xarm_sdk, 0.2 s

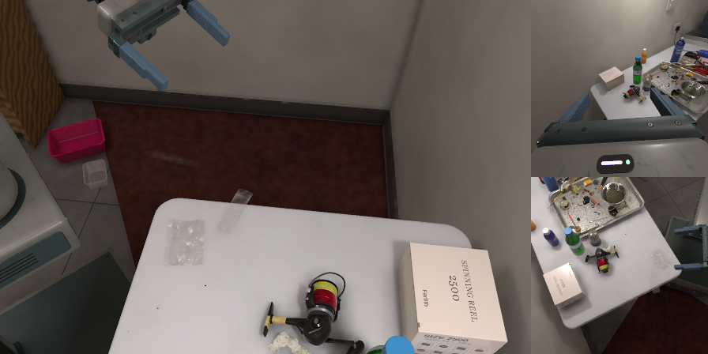R 408 -179 359, 23 -89 -39, -97 -23 -3, 110. Camera 167 -646 731, 39 50 -77, 79 -62 0
arm.set_servo_cartesian([408.0, -179.1, 358.9, -175.3, -67.1, -81.0])
arm.set_gripper_position(850)

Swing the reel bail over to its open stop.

arm.set_servo_cartesian([414.0, -200.7, 366.4, -182.1, -64.3, -71.6])
